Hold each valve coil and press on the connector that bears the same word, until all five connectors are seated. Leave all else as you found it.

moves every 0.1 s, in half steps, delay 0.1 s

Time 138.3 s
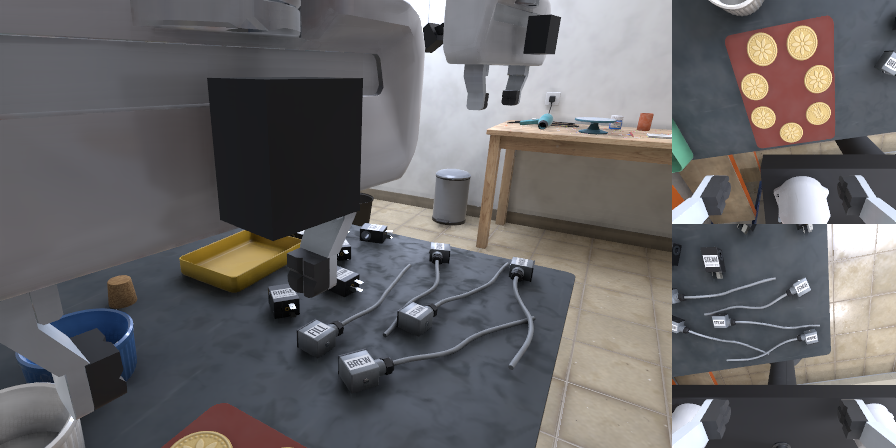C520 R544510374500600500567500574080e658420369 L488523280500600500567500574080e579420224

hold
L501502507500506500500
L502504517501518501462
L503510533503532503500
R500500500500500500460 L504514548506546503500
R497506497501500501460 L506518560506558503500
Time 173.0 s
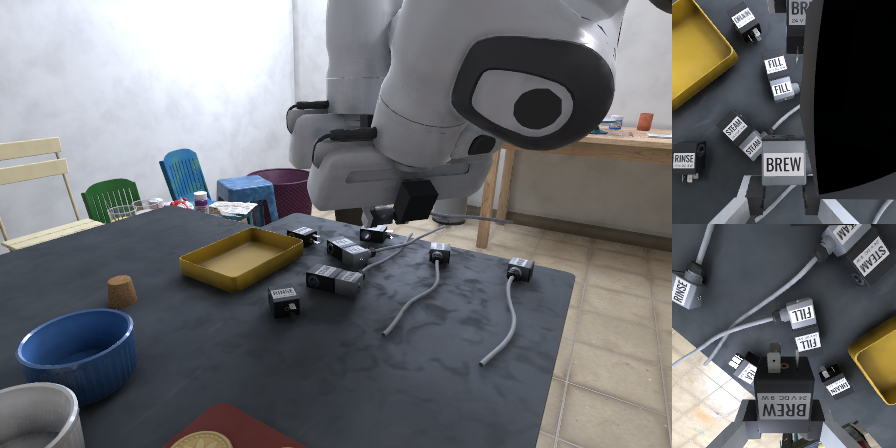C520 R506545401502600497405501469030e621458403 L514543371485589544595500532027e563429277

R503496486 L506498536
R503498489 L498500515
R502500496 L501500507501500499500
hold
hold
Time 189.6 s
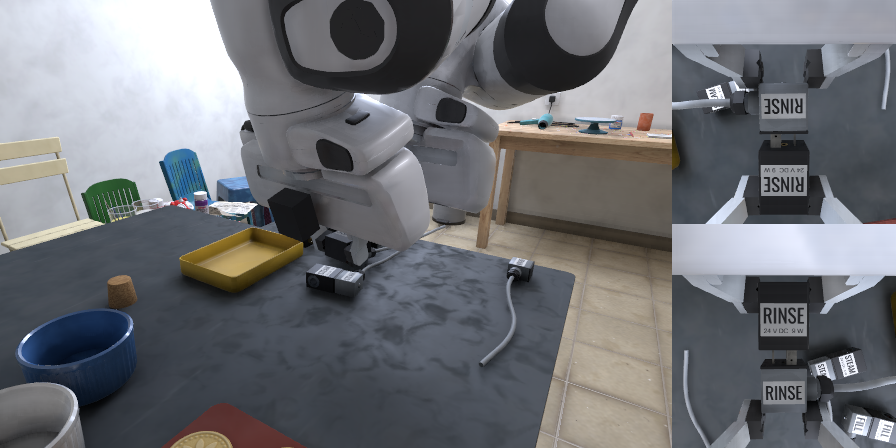C520 R512543358476594474426500567027e626443389 L500544345522595524574500433030e546423261

R496500493 L505500506
R496500493
hold
hold
hold
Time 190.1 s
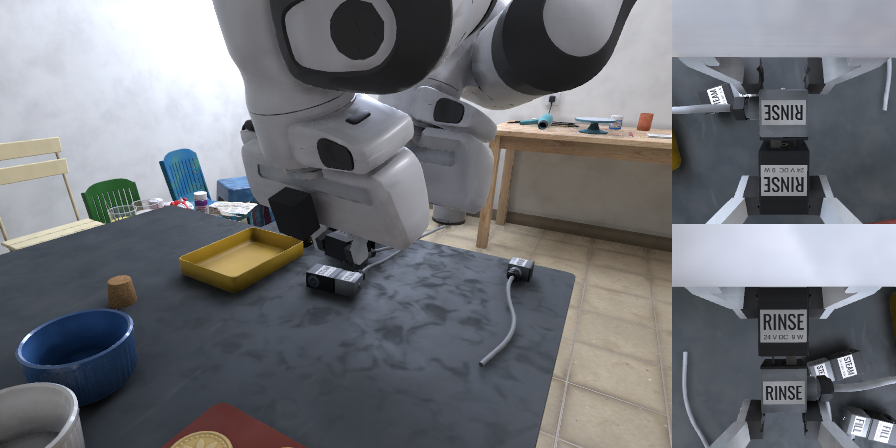C520 R512544358476594474426500567027e626443389 L500544345521595524574500433030e546423261

R496500493499498501500 L508500506501500499500
R493500490 L510498507
R493498487497500503500 L512498510503500497500
R491498484 L514498512
R489500483497500503500 L515500513503502497500
R489500480496498504500 L516500515504504496500
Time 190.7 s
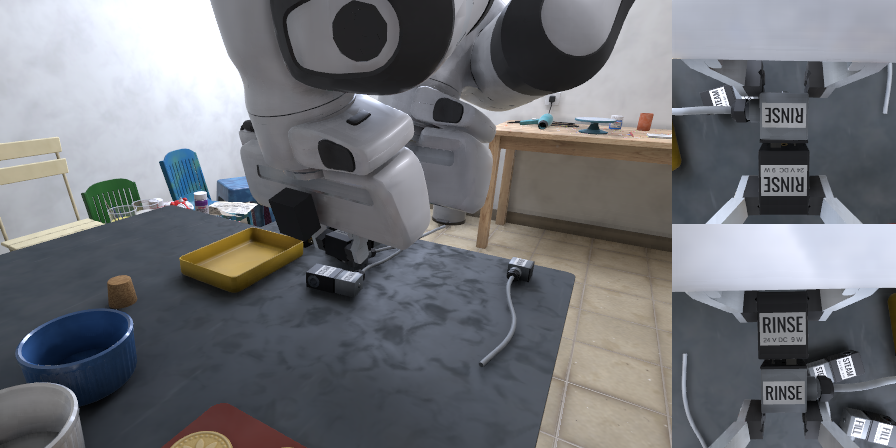C520 R511543358475593473426500567027e626443389 L500544345522594525575500434030e546423261

R489498480 L519498515504504496500
R489498480497498503500 L519498515503502497500
R489498480496500504500 L518500513504502496500
R491498481496500504500 L517500512
R496498484 L512500508
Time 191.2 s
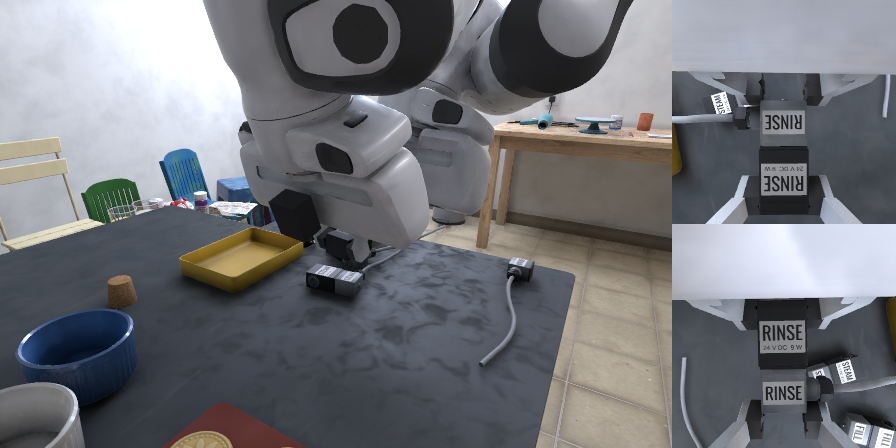C520 R511544358473592471426500568027e626444390 L500544346524593528575500434030e546423261

R499498490500498500500 L508500503500502500500
R502498493 L506500500499502501500
R503498497501498499500 L501502499
R504498502 L499502499499502501500
L496502496
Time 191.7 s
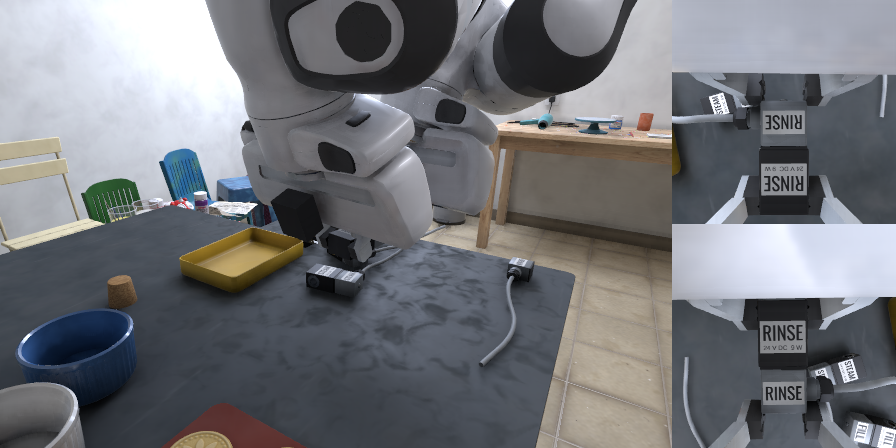C520 R511543357474592471426500568027e626443390 L501543346524593527574500433030e546423261

R503500503
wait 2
R501500501 L496502498
R500500500501498499511 L497502500
hold
L500502500499500501500
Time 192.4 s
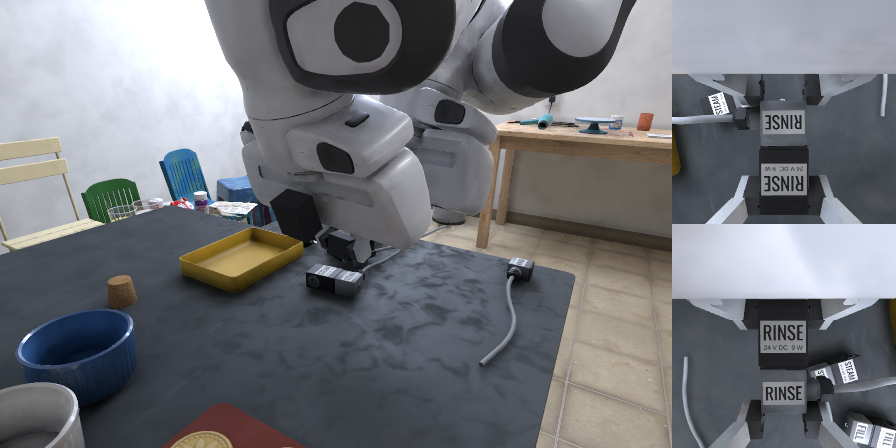C520 R511544357474592471426500567035e626444390 L500543345524593527574500433030e546423261

hold
R501498501500500500500 L500500500
R508498509501500499500 L496498496
R518496519504500496500 L493498493500502500500
R527494529507494493500 L489500494500510500500
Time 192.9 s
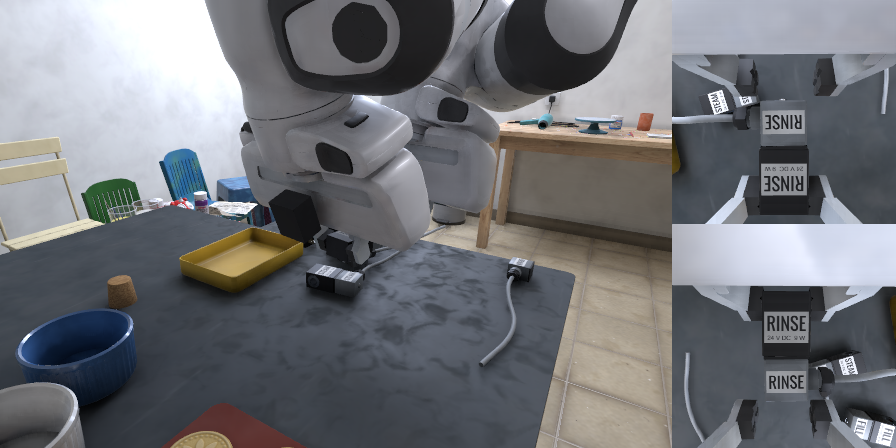C520 R513543358475593472426500567038e626443390 L500544345524594526574500433030e546423261

R537490534509486492500 L485500495500522500500
R547492539513476491500 L486500502500536500500
R549496539516466488500 L485498511500550500500
R551500537516458488500 L484498515500558500500
R552502536517454489500 L482500516500560500500
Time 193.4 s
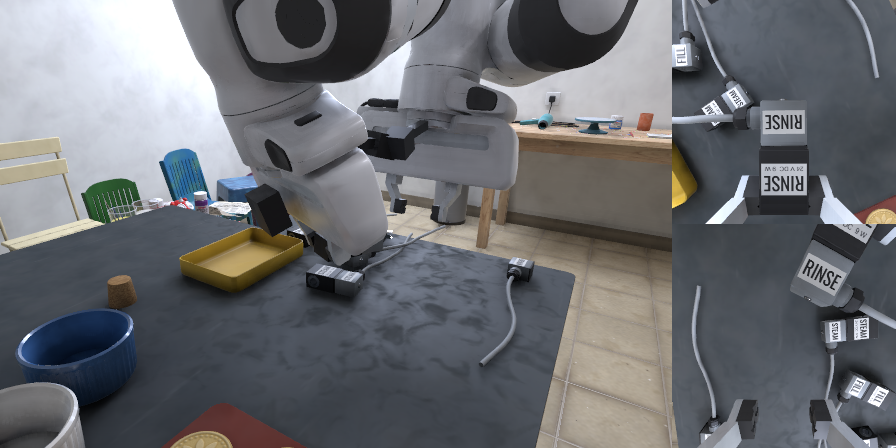C520 R524542368488597480413500549038e633437390 L496544346531594516547500412030e543425264

R554500535517450492500 L485500516500560500500
R551504532514448495500 L484500515500558500500
R548506529511448498500 L482500513500558500500e487522533
R544506524507450499500 L482498516500560500500
R540506520500450497500 L484498518500562500500
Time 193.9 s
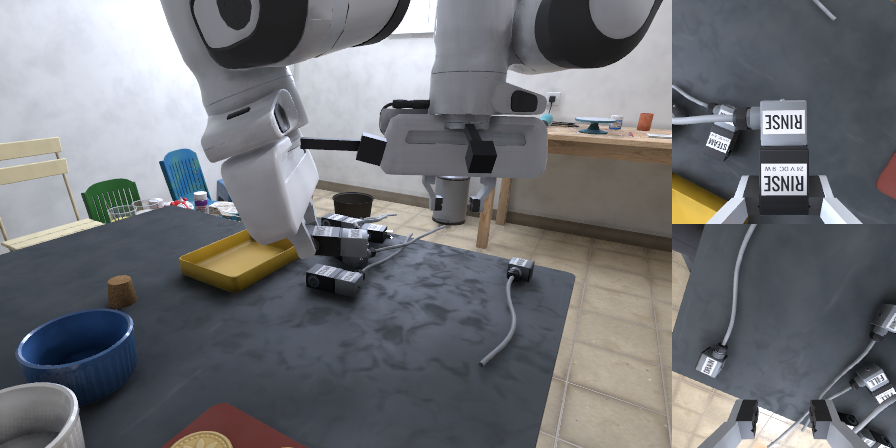C520 R538543377499600491400499501038e640432391 L491544350534594496488500401030e538431272

R536508516494450497500 L482500516500560500500
R534510510489450497500 L482502516500560500500
R528510507486450494500 L481500515500560500500
R527512502482450489500 L481500515500560500500
R527510502479450486500e495524545 L482500516500560500500
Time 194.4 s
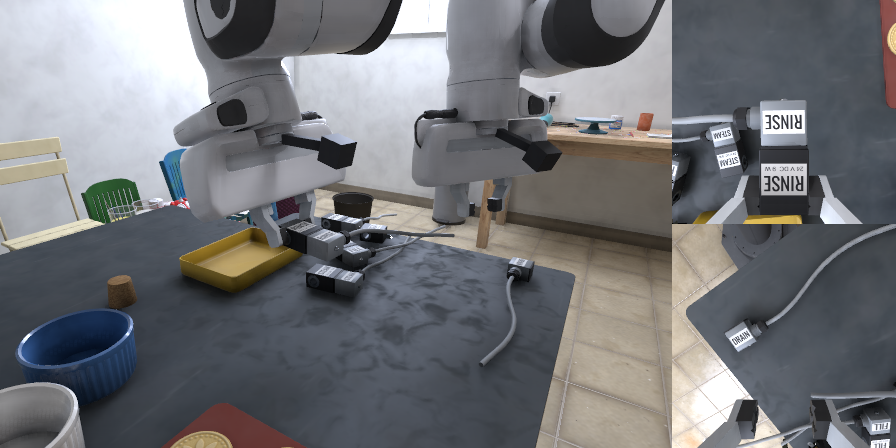C520 R548545381509598484412500452038e644431395 L486544354526594477433500426030e534437279

R525510504479452484500 L484504518500558500500
R524510502481454482500 L484510515501552501500
R521510499484456482500 L488524508501538501500
R521508502488460484500 L493538507500522500500
R517508503493470487500 L498554504500510500500
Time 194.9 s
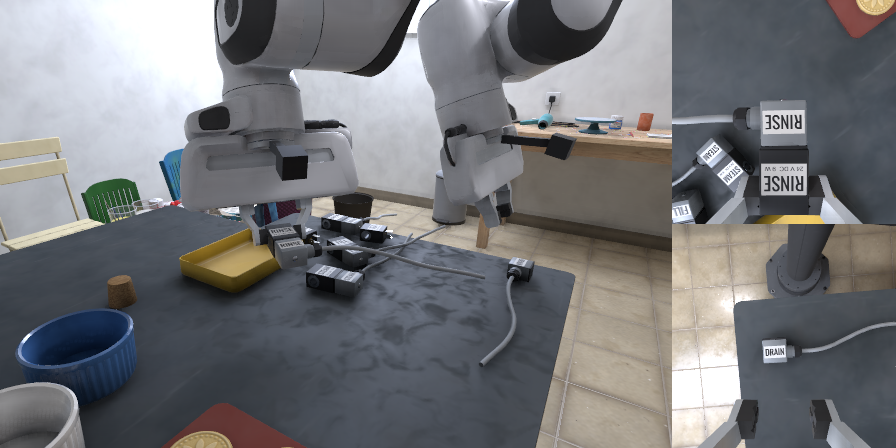C520 R555548381532592477443500418038e641439405 L482547358512594469406501465030e532441284

R511504500495482491500 L500560500e496524523
R506502500497492494500 L500560500
L500556500
L499540499
L500526500500502500510
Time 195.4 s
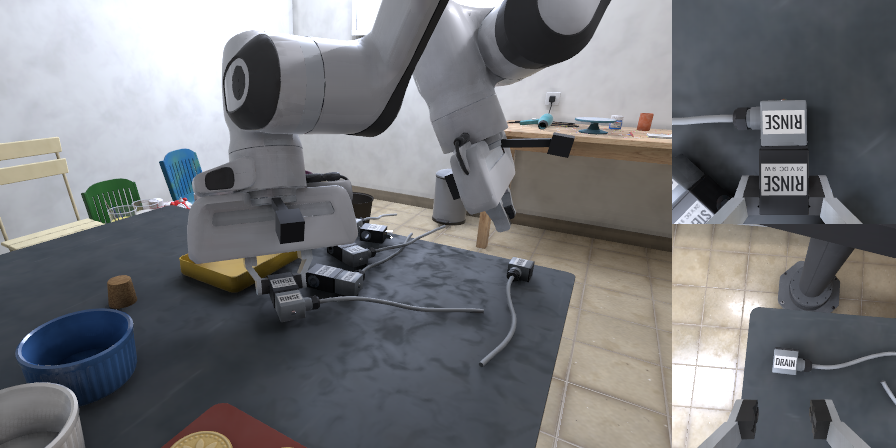C520 R557549382541589479454500411038e639442407 L482564358512594468406501467030e529449290

L501512501500502500507
hold
hold
hold
hold
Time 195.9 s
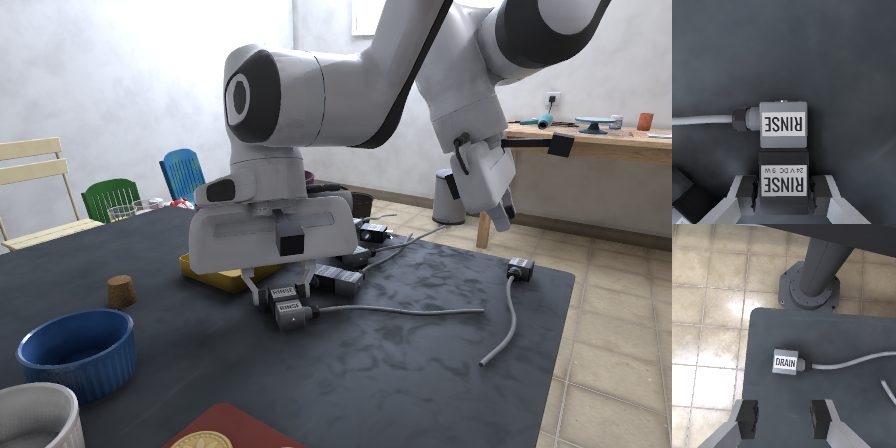C520 R557549382541589479454500411038e639442407 L482566358511594468405501468037e529450291

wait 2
R503498503 L500488500
R507498507 L500476503
R508498509 L499458520503494503500
R508498509 L498446540506486503500
R511498512 L500444565508480503500
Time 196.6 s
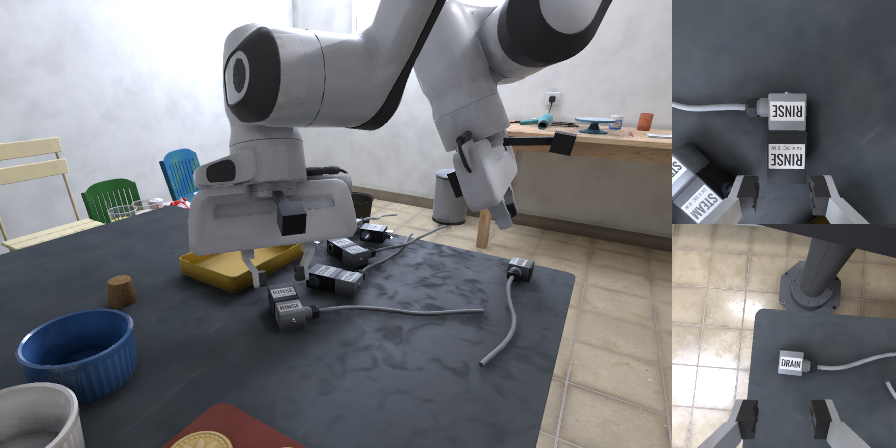C520 R558548383540589479454500411038e640441407 L482559361511595470406500465037e530448289

R514498515 L500452585510472505503
R515498516 L499470596511468506500
R515496516 L496484599512468508500
R511496512 L498496600512468508500
R510498510 L499502602511468509500
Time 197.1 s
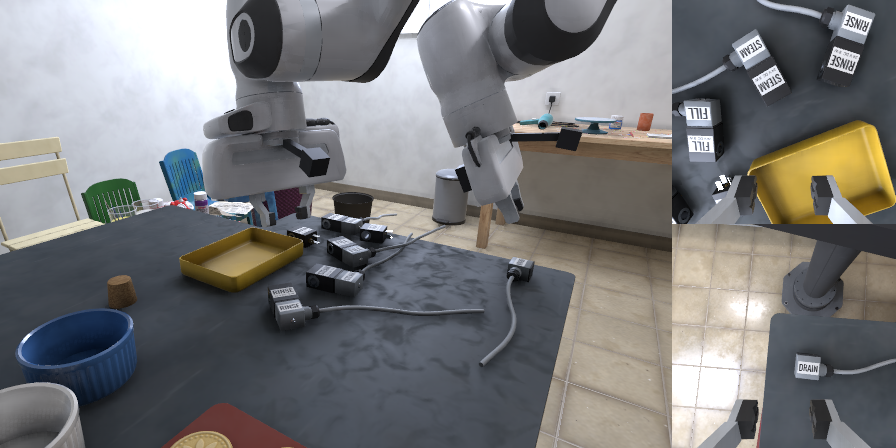C520 R562547387540589479454500411038e643439407 L481549386512598483420500439040e529455295

R508498509 L499502596511470509500
R507498507 L497504588511472509500
L497502565508480509500
L498504542505488506500
L498502521
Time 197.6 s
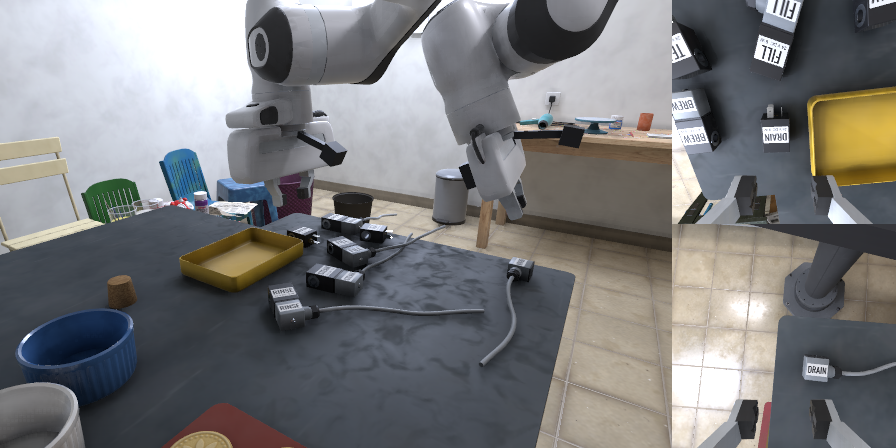C520 R564547389540589479454500411038e645437407 L481549408507600494438499421040e529476305

L498502507501498501500
L500500500
hold
hold
hold
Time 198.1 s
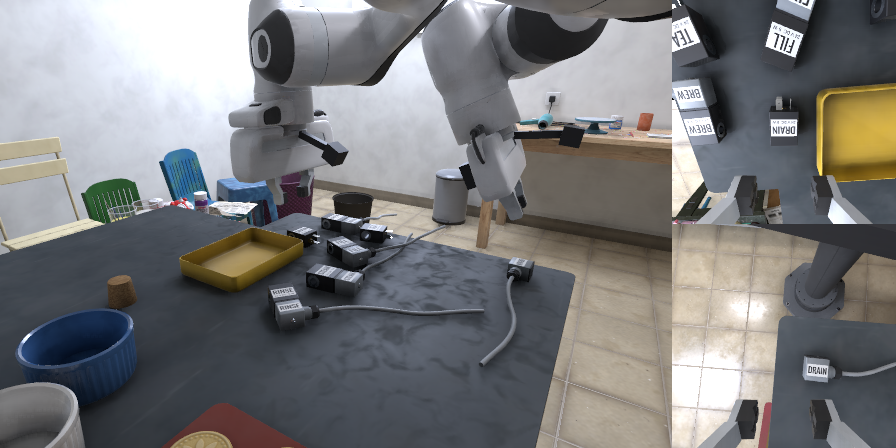C520 R564547389540589479454500411038e645437407 L480549410506600495440500420040e528479306

L500500500
L500500500500500500503
hold
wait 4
L500514500
L499528501
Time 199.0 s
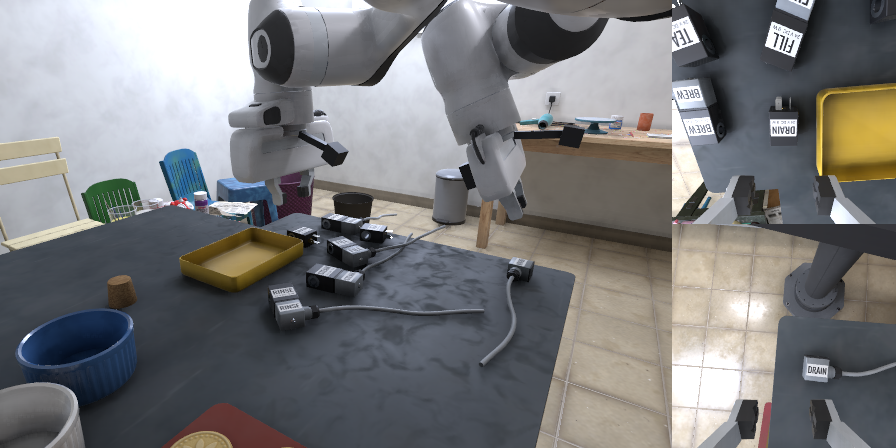C520 R564547389541589479454500411038e645437407 L480549410506600495440500420043e528479306

L500542500
L500548500
L500548500
L499544501
L499532501
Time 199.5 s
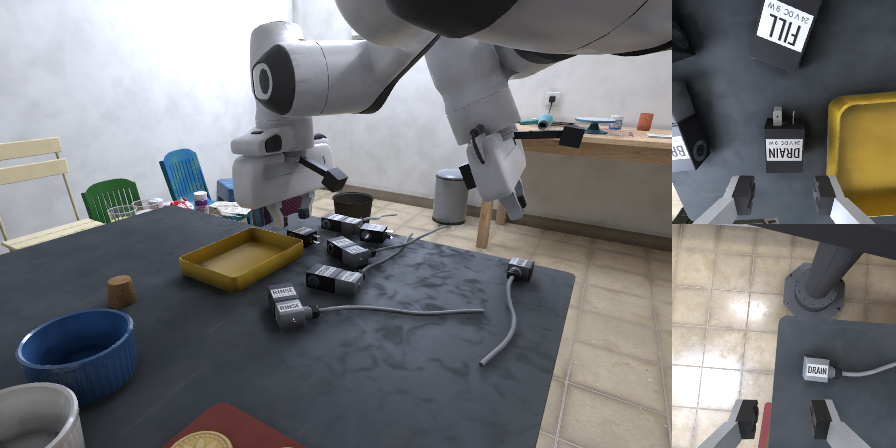C520 R564547389540589479454500411038e645437407 L480560410507600494440499420043e528484307

L500524500
L500514500
L500508500
hold
L500500500500500500476
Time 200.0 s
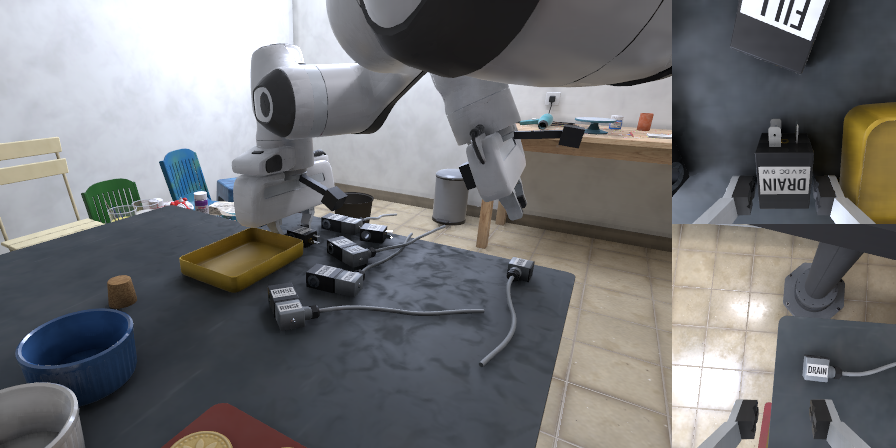C520 R564547389540589479454500411038e645437407 L480566410506600495440500420043e528488307

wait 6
L500500500
hold
hold
R494502497 L500490500
R490502493500504500500 L496476496
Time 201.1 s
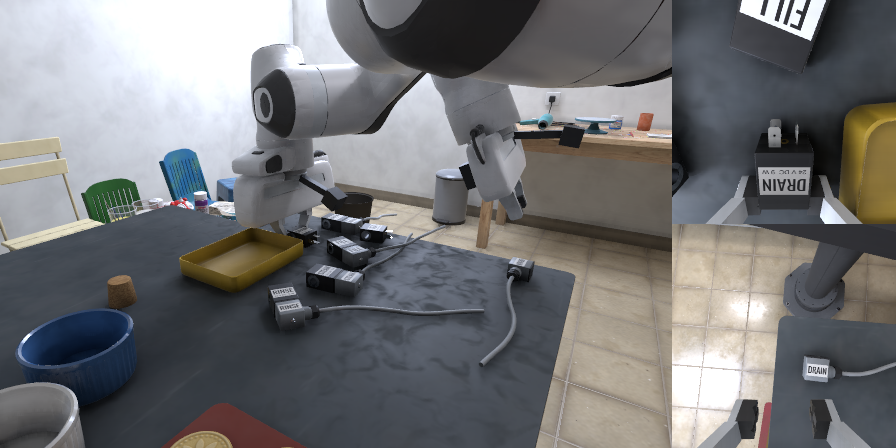C520 R563547389540589479454500411038e644438407 L480566410507600495440500420030e528488307

R490502490500506500500 L478452474501492499500e503436489
R489502488501506501500 L458432446501480499500
R485502484500506500500 L446420427500468500500
R482502481500508500500 L451428423497462500500
R485504484500506500500 L472444444497460500500
